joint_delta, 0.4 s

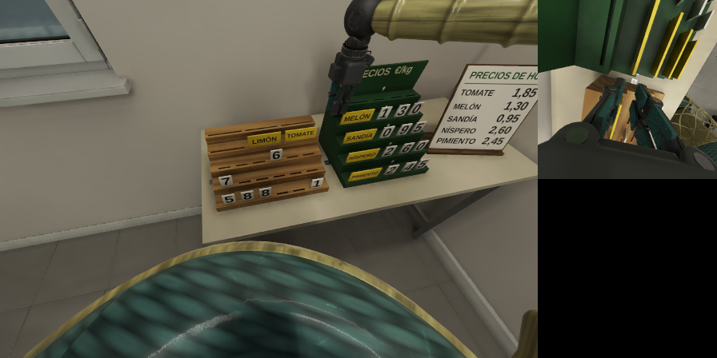R joints 119 27 69 98 -65 -81 -55, 731 -9 232, 0 0 -100, -87 -50 0, 20. Torso joints 542. Base. Head 18 53. Camera 121 22 602, 57 19 -80, 31 -95 0

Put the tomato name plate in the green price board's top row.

R495438510528505534582500 B500500500 E500500
